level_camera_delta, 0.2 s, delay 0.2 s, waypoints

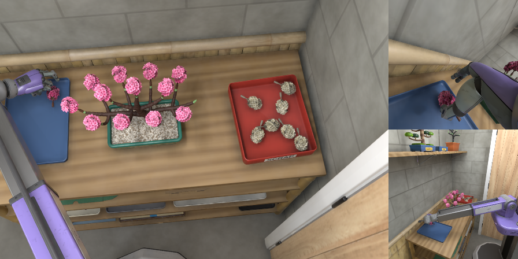R -526 1246 704, 27 94 20, 76 -34 56, 68, tips 15 6 122, 24 89 123, 6 89 123, -9 32 78, -18 32 70. Base. Camera 2053, 0 92 39, 100 0 0

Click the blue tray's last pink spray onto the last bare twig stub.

R506532506500501500487t500505500i500490500m500492500r500499499l500500501 B500500500
